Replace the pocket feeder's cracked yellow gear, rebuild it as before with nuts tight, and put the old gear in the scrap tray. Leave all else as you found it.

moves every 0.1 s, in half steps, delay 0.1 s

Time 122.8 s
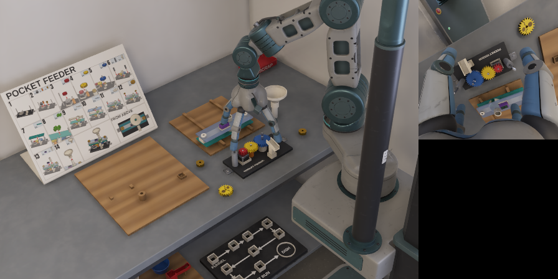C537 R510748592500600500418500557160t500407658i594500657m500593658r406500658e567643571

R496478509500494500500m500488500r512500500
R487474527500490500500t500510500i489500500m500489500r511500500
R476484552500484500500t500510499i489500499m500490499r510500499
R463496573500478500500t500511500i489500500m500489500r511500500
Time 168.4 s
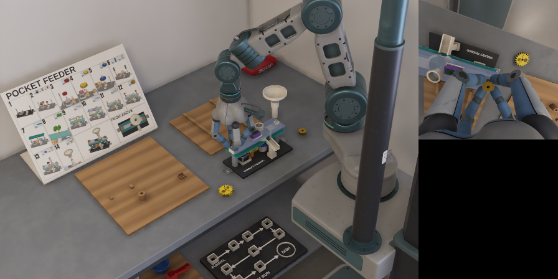C537 R497752582500600500400500495018t500481656i519500657m500518657r482500656e555645572

R500496500500614500500
R500496500500614500500
R500496500500614500500
R500496500500612502500
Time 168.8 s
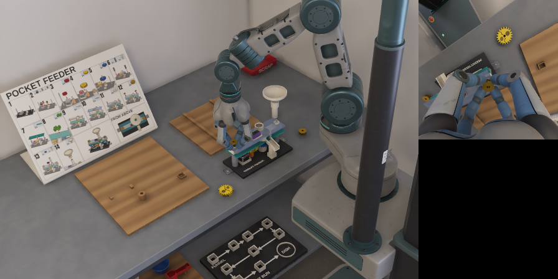C537 R497752582501600500429501570018t500481656i519500657m500518657r482500656e554645571

R500496500500614502500t500513493i479500488m500478487r520500488
R500496500500614500500t500510495i483500491m500482491r516500492
R500496500500614500500t500512494i481500489m500480489r519500490e500500500
R500496500500614500500t500514493i478500488m500477487r521500488
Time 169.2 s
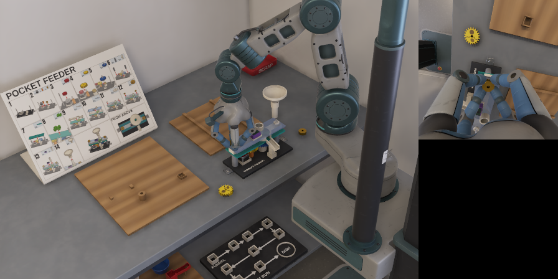C537 R497752582500600500503500600018t500481656i519500657m500518657r482500657e554644570

R500496500500616500500t500515492i476500486m500474485r524500486
R500496500500616500500
R500496500500616500500
R500498500500618500500
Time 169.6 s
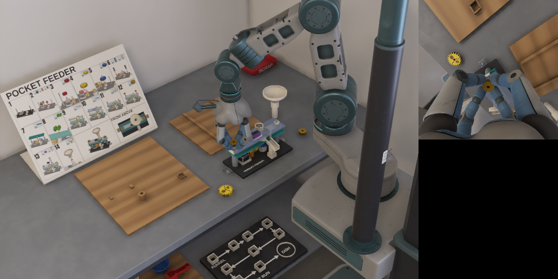C537 R497752582500600500576500565019t500481656i519500657m500519657r481500657e554644569

R500498500500610500500
R498498498500570500500r526500484
R498498498500528500500
hold
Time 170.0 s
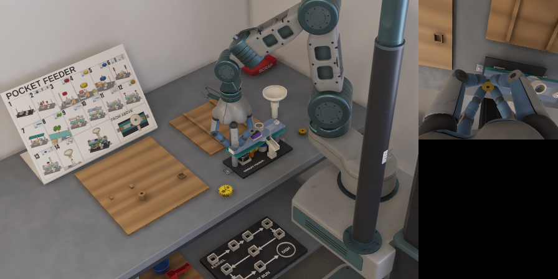C537 R497752582500600499600500501018t500481656i518500656m500518657r481500657e553643568

hold
Rt500511494i482500490m500480489r519500489
Rt500504498i494500497m500493497r507500497
Rt500499500i501500500m500501500r499500500
R500498500t500497500i503500500m500503500r497500500
Rt500495500i505500500m500504500r495500500
Rt500493501i507500500m500507499r493500500
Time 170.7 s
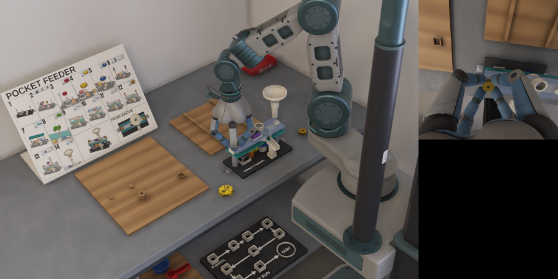C537 R497752582500600500600500498023t500480656i521500657m500521658r479500657e553643567

Rt500495501
Rm500504500
Rr499500500
hold
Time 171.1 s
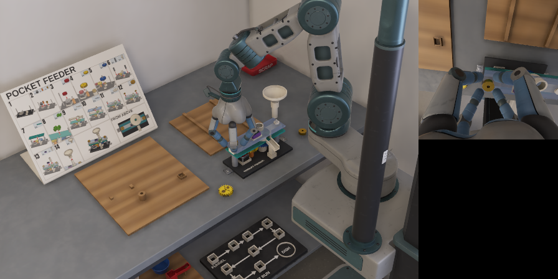C537 R497752582500600500600500498035t500473657i527500657m500528657r472500657e553643567

hold
R500486500
R502470502500498500500t500496500i503500500m500503500r497500500
R514462509500484500500
R533462520500464500500
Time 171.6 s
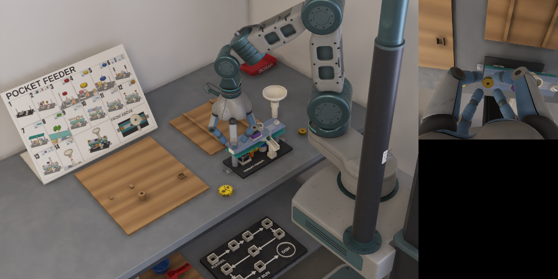C537 R497749582500600500600500499037t500472657i528500657m500528657r472500657e555643567

R561476539500440500500
R584492553500422500500
R594498561500406500500e575500518
R596500562500396498500
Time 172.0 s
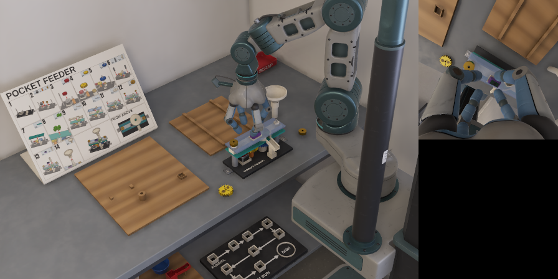C537 R512744591499600500589501546042t500469657i530500657m500531657r470500657e568643568

R594500561500392500500
R591500559500390500500
R591504559502388500500
R591510559502390498500
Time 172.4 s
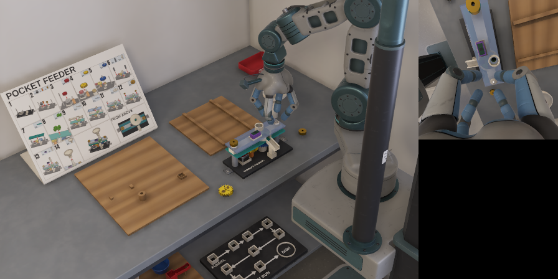C537 R529744603499600500539501592042t500469657i530500657m500531657r470500657e582643569

R587530556500392498500
R580552551500394498500
R561576539502402500500
R540588527502414500500
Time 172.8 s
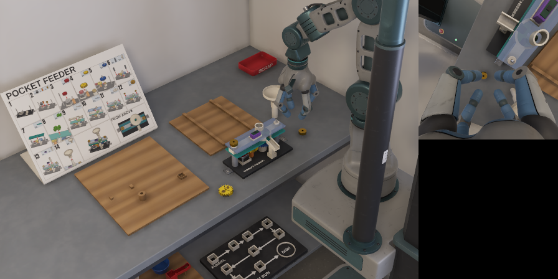C537 R548750614500600499461501592042t500469657i530500657m500531657r470500657e588643573

R521578512502436500500
R507558505502460500500
R500530500502480500500
hold
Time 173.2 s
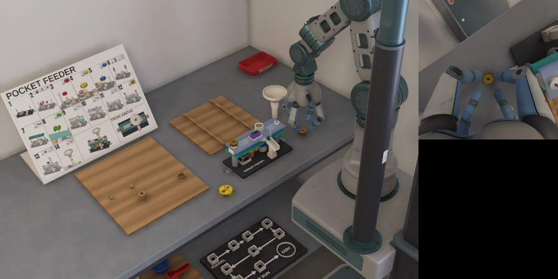C537 R554767618500600500422500562042t500469657i530500657m500531657r470500657e583645583

hold
hold
hold
R500508500
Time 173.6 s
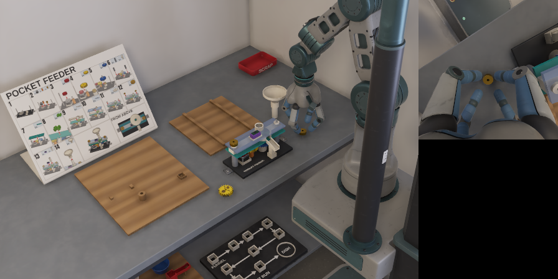C537 R553767618500600500421500561042t500469657i530500657m500531657r470500657e582646583

R502516500
R500522500e495510515
R500522500e497512515
R500520500e496510511
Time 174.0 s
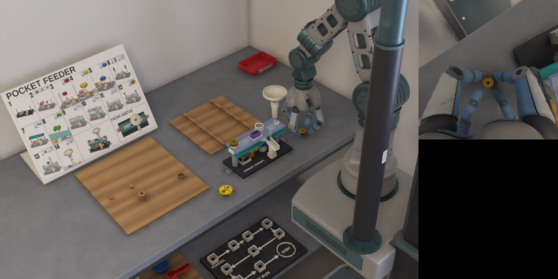C537 R553771618500600500421500561042t500469657i530500657m500531657r470500657e581647585

R500514500
R500508500
hold
hold
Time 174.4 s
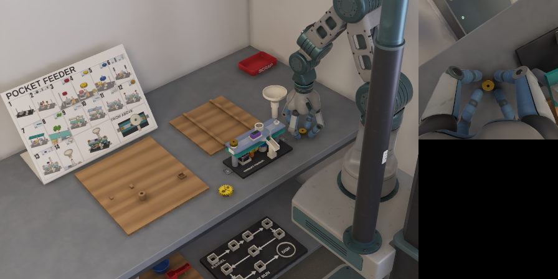C537 R553773618500600500421500561042t500469657i530500657m500531657r470500657e580648587

R500500500t500505500i495500500m500494500r505500500
Rt500511500i489500500m500489500r511500500
Rt500511500m500488500r511500500
Rt500501499i499500499m500498499r502500499
Rt500504498i492500497m500492497r508500497
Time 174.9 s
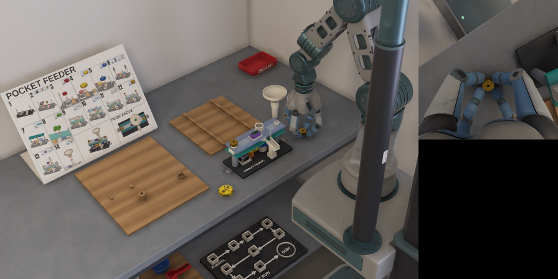C537 R553773618500600500421500561024t500478657i522500657m500522657r478500657e580648587

Rt500509496i486500494m500486493r514500493
Rt500512495i482500492m500482491r518500491
Rm500484492r516500492
hold
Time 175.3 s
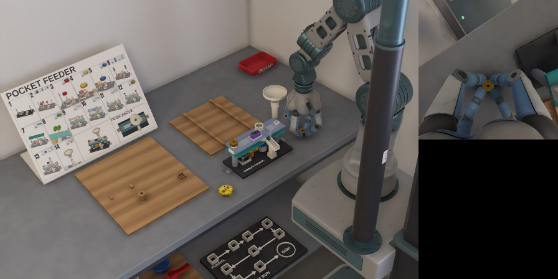C537 R553773618500600500421500561019t500481656i519500656m500519656r481500656e580649587

hold
R500490500t500509496
R500480500
R500470500
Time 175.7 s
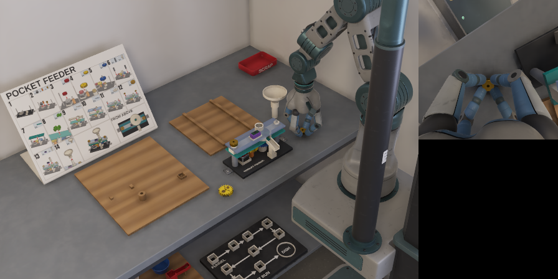C537 R553773618500600500421500561019t500481656i519500656m500519656r481500656e581648587

R500462500500494500500
R500448500500458500500
R500438500500418500500
R500438500498398500500
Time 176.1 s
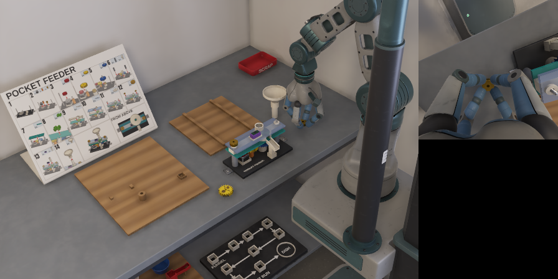C537 R553762618500600501410500544019t500481656i519500656m500518656r481500656e586646581

R498444498498394498500
R491452496500394498500
R484456493500392500500
R478464490500392500500
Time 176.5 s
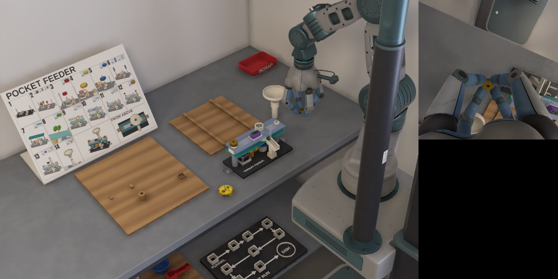C537 R552751617500600500405500468019t500481656i519500656m500518656r481500656e592644575

R471470487500394500500
R464480483500394500500
R460488482500392500500
R457494480500394500500
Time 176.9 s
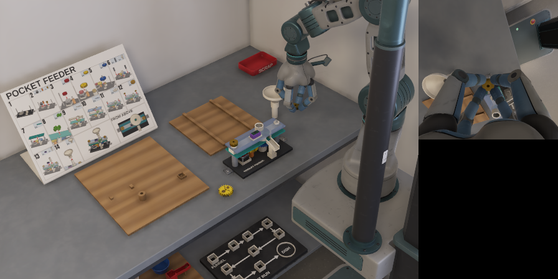C537 R546745614500600500456500410019t500481656i519500656m500518656r481500656e593643573

R455498480500394500500
R453500477500394500500
R453502477500398500500
R462510481500416500500
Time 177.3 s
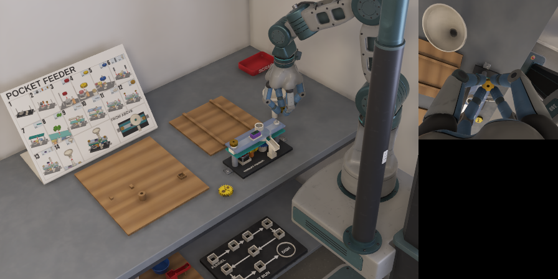C537 R536745610500600500532500405019t500481656i519500656m500518656r481500656e588644574

R475520487500438500500
R487516495500466502500
R498506498500488502500
hold
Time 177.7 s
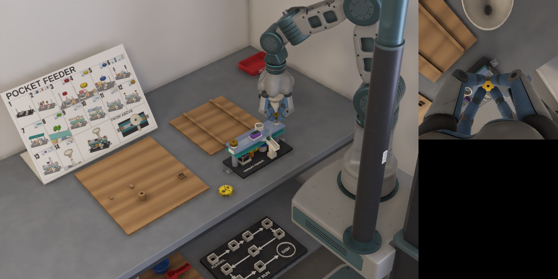C537 R531748608500600500565500424019t500481656i519500656m500518656r481500656e583644576

hold
hold
R500504500
R500508500
R500510500
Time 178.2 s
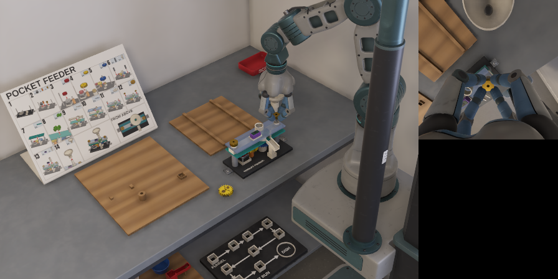C537 R531748608500600500565500424019t500481656i519500656m500518656r481500656e584644576

R500508500
R500508500
R500508500
hold
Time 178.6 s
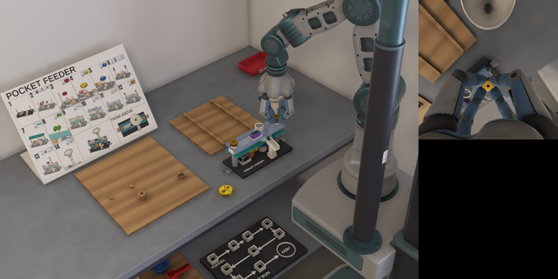C537 R531750608500600500565500424019t500481656i519500656m500518656r481500656e583645576

R500502500
R500502500500498498500
hold
hold
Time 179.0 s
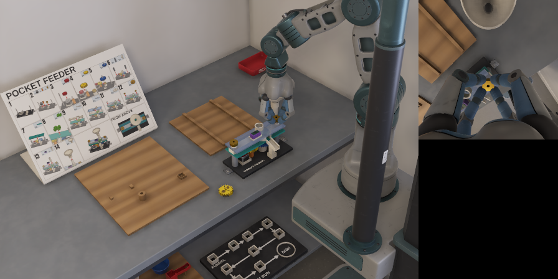C537 R531750608500600500566500425019t500481656i519500656m500518656r481500656e582645576

R500502500500544500500
R500502500500588500500
R500502500500606500500e502504502
R500502500500606500500
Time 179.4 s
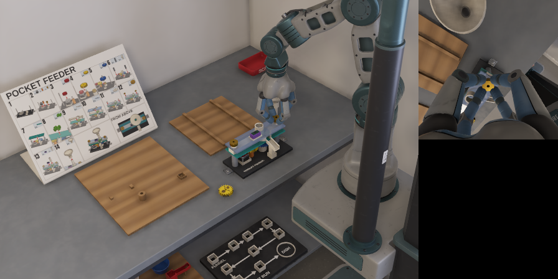C537 R531751608500600500531500405019t500481656i519500656m500519656r481500656e582645576

R500502500500606500500
R500502500498608500500
R500502500500606500500
R500502500500606500500
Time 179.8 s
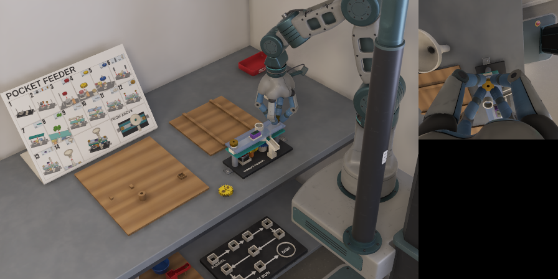C537 R531751608500600500455500411019t500481656i519500656m500518656r481500656e582645576

R500502500500606500500
R500502500500606500500
R500502500500606500500
R500502500498606500500
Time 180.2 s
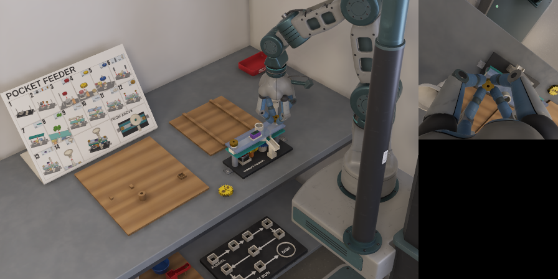C537 R531751608500600500405500468019t500481656i519500656m500518656r481500656e582644576

R500502500498606500500
R500502500500606500500i484501492m500485493r515501493
R500502500500606500500e502502502
R500502500500606500500
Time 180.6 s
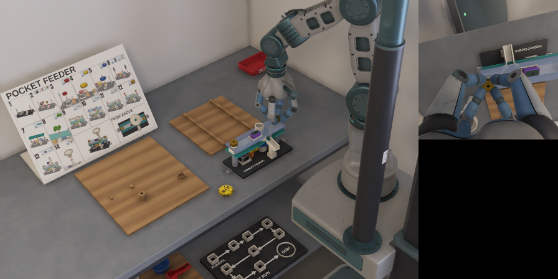C537 R531751608500600500406500534019t500481656i519500656m500519656r481500656e581644576

R500502500500606500500
R500504500500606500500
R500502500500606502500
R500502500500606500500
